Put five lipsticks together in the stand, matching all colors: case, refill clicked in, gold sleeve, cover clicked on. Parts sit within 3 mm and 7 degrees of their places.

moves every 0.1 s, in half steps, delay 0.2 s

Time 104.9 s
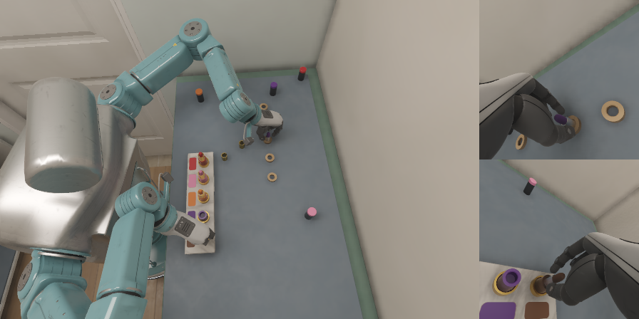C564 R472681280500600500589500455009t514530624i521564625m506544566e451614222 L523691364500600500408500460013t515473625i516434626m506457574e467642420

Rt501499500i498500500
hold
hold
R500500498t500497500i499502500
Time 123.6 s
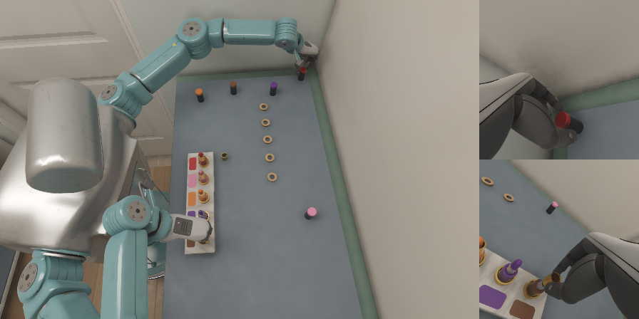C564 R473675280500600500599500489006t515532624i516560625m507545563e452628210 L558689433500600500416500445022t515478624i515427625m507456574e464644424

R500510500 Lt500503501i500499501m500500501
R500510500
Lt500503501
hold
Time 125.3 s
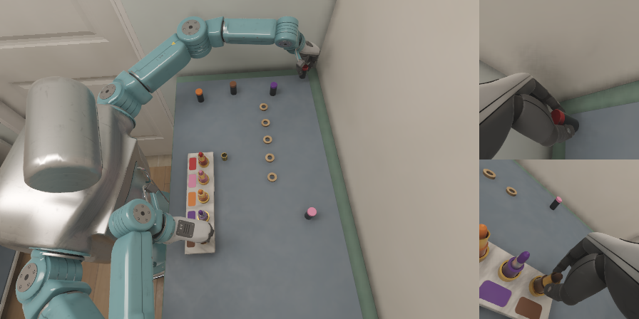C564 R473678280500600500599500489011t515529624i516563626m507545563e453629210 L558681425500600500415500447009t515471624i515438625m507456572e465640422

R500458500m500498508 L467460401500512500500m500500497
R500484500m500499507 L457466404498510500500
Rt500499500 L450470409498510500500m500500497
Rm500501503 L444474410500510502500
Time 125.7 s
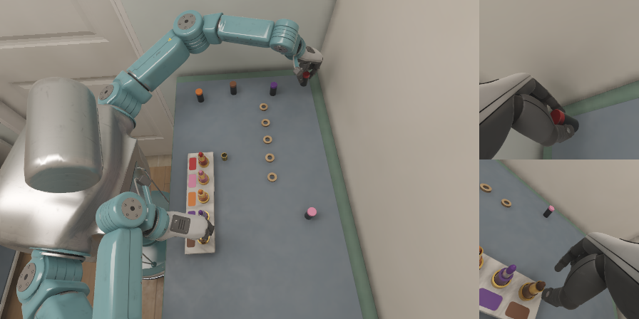C564 R472668280500600500599500488022t515522624i516572626m507544568e451625210 L554673407500600501411501454009t515471624i515438625m507456569e464636422

L436476413500510502500m500500497e488478501
Re496496498 L430478415498510500500e488478503
L427482420498508500500m500500497e490478499
L423484424498508502500
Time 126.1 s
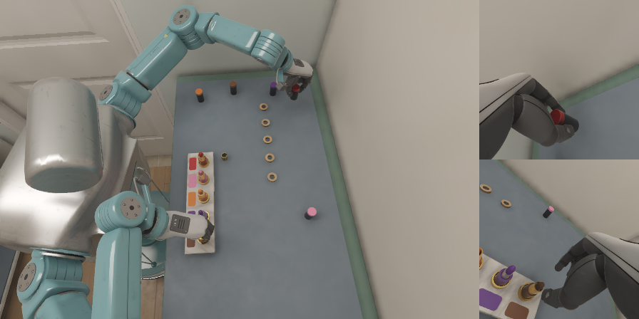C564 R473668280500600500599500489023t515521624i516573626m507544574e451625210 L542667388501600501408501461009t515471624i515438625m507456566e462632422

L421486424500508502500
L417488427500508502500
L416490429498508502500
L414490431498508502500
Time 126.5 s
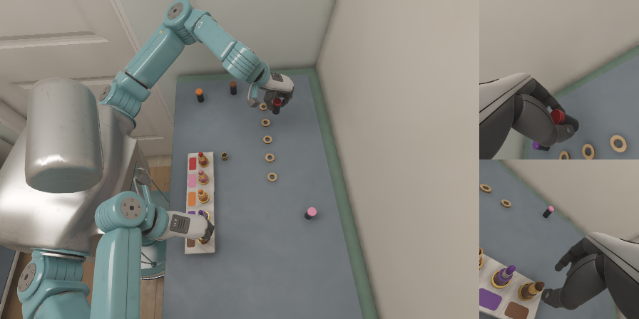C564 R473668280500600500599500488023t515521624i516573626m507544574e450624210 L523663369501600501406501467009t515471624i515438625m507456563e460627422

L412492433500508502500e500468480
L412494435500508502500
L415496441498506502500
L424502448498504502500
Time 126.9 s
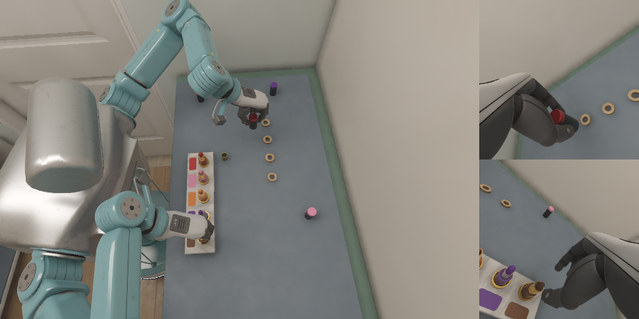C564 R473668280500600500599500489023t515521624i516573626m507544574e450624210 L507661357501600501404501472009t515471624i515438625m507456563e460623419

L446512464500504502500
L467518477
hold
L498504496498500502500
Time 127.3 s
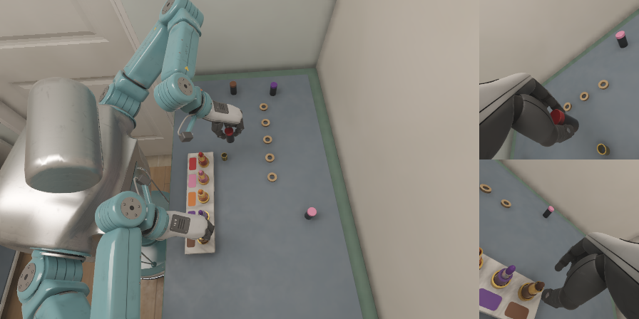C564 R473668280500600500599500489023t515521624i516573626m507544574e450624210 L491661346501600501403501476009t515471624i515438625m507456563e461618413

L500500500
hold
B500499501
B499492510
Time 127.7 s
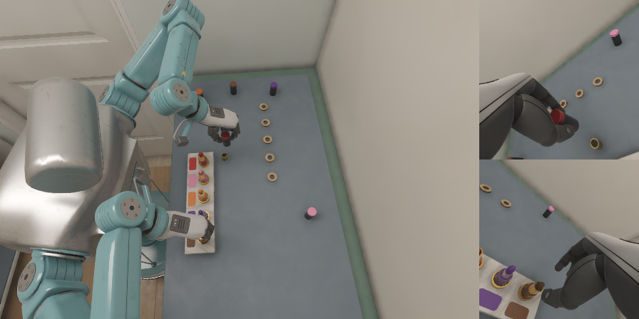C564 R473668280500600500599500489023t515521624i516573626m507544574e450624210 L489663345500600500403500476009t515471624i515438625m507456563e462618412

B497479525
B496464541
R498500496502500500500 B495453554
B495446562
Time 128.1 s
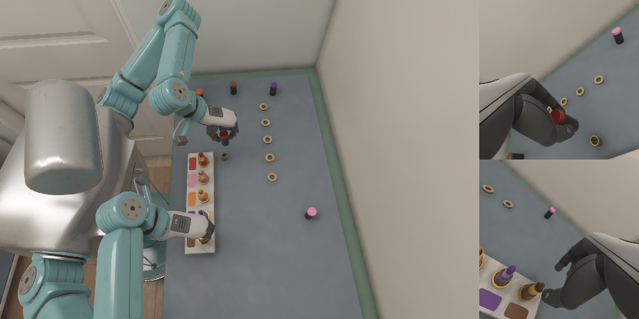C564 R473668280500600499600500492023t515521624i516573626m507544574e453624209 L488663346500600500404500473009t515471624i515438625m507456563e457618411

B495444565
B495446563
B495453555
B496464543
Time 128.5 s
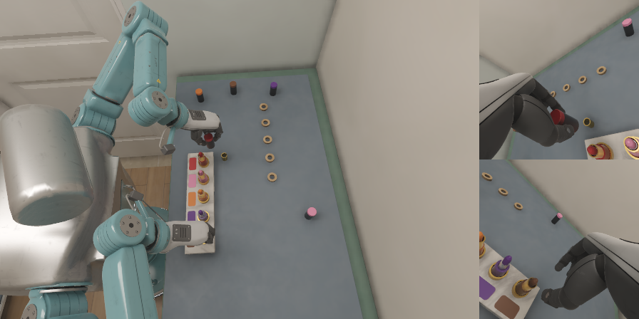C564 R474668276500600500599500510023t515521624i516573626m507544574e467624202 L476663343500600500410500456009t515471624i515438625m507456563e435618403

B498478527
B500492510
hold
hold
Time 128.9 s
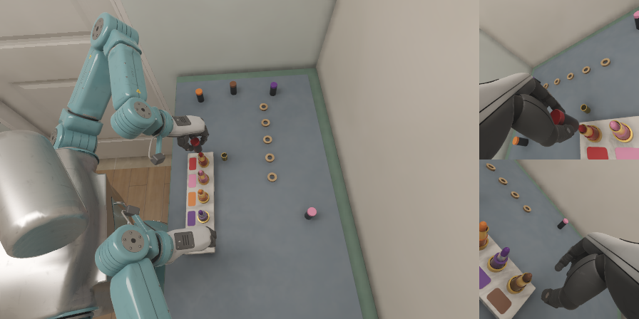C564 R475668273500600500597500524023t515521624i516573626m507544574e478624200 L468663340500600500417500444009t515471624i515438625m507456563e419618394

hold
R500500500 L500500498
hold
Lt502484495m500499500
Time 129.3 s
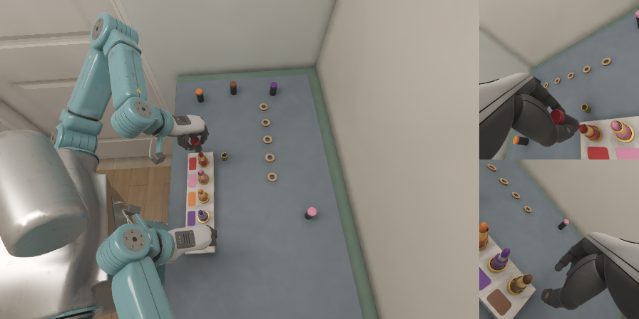C564 R475668274500600500597500524023t515521624i516573626m507544574e479624200 L469663340500600500417500444009t515471624i515438625m507456563e419618394

hold
hold
L502498502
L504500502500502500500
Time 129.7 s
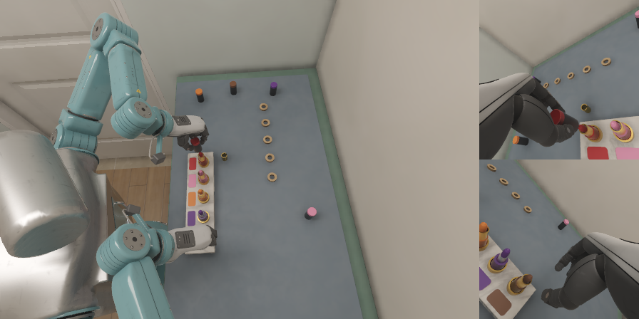C564 R475668274500600500597500524023t515521624i516573626m507544574e479624200 L469663340500600500417500444009t515471624i515437625m507455563e419618394

L502512502
L500522500
L500518500
hold
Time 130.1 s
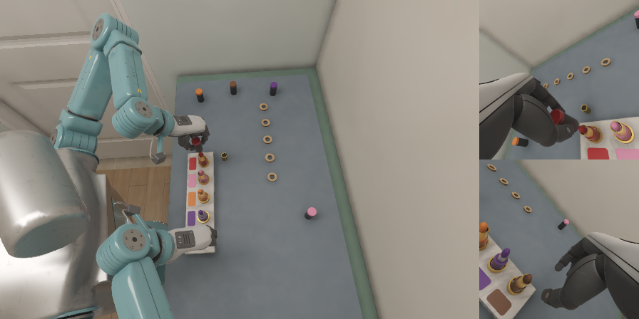C564 R475668274500600500597500524023t515521624i516573626m507544574e479624200 L469664340500600500417500445009t515471624i515437625m507455563e419618394

hold
hold
L502506498
L502514498
L502518498
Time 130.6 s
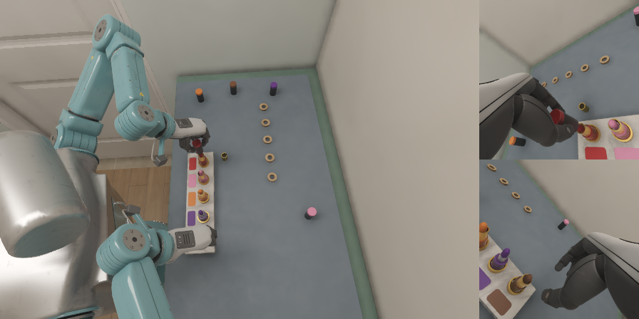C564 R475668274500600500597500524023t515521624i516573626m507544574e479624200 L469666340500600500417500445009t515471624i515437625m507455563e420619394

L500520500
L500518500
L500514500
L500512500
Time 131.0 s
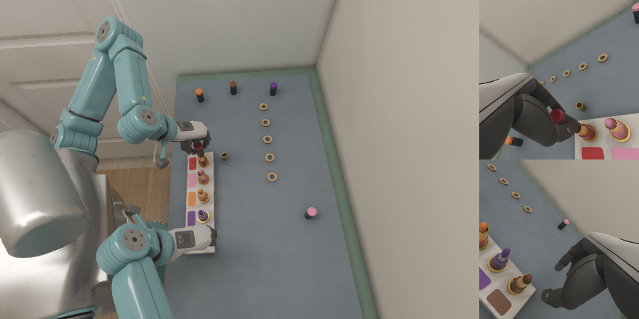C564 R475668274500600500597500524023t515521624i516573626m507544574e479624200 L469670340500600500417500445009t515471624i515437625m507455563e421621394

L500510500
L500510500
L500510500
hold
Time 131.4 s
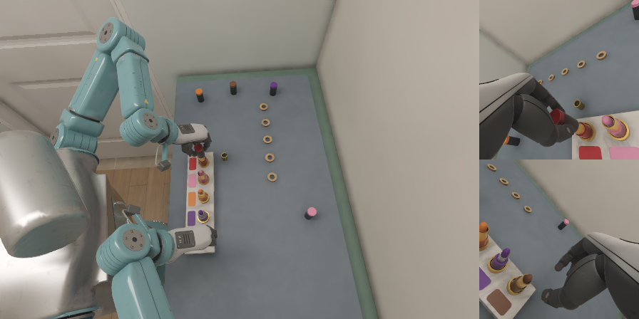C564 R475668274500600500597500524023t515521624i516573626m507544574e479624200 L469672340500600500417500445009t515471624i515437625m507455563e422622395

hold
hold
L500506500
L500514500
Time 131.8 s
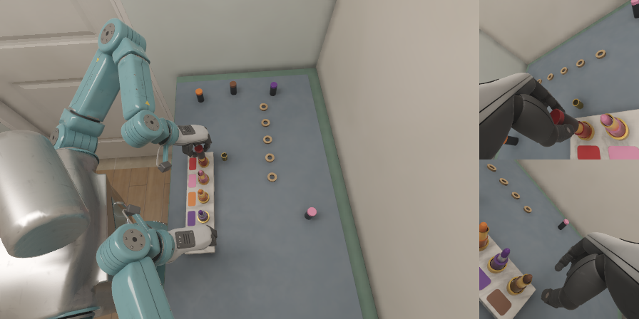C564 R475668274500600500597500524023t515521624i516573626m507544574e479624200 L469674340500600500417500445009t515471624i515437625m507455563e422622395

L500520500
L500520500t502488497i502511497
L500514500t501496499i501504499
L500506500t500501500i500499500
